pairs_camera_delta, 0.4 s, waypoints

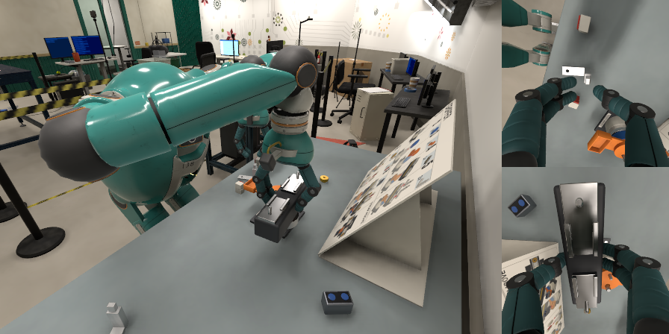R 64 64 482, 1 87 49, -87 -24 44, 41, tips 0 -31 145, 12 27 146, -12 27 146. L 8 -44 751, 2 87 49, 97 11 -23, 22, tips 0 19 144, 12 -20 145, -12 -19 146. Base. Camera 433, -2 -87 -50

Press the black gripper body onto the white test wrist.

R: position x=+49 y=-54 z=+47 rotation rx=-0.1 ry=+5.5 rz=+2.8 grip=-15 thumb thumb_x=+0 thumb_y=+40 thumb_z=-19 index index_x=+0 index_y=-33 index_z=-13 middle middle_x=+0 middle_y=-34 middle_z=-14 | L: position x=+0 y=+7 z=+6 rotation rx=+0.4 ry=+0.0 rz=+0.3 grip=+6 thumb thumb_x=+0 thumb_y=+4 thumb_z=+1 index index_x=+0 index_y=-1 index_z=+1 middle middle_x=+0 middle_y=-3 middle_z=+1
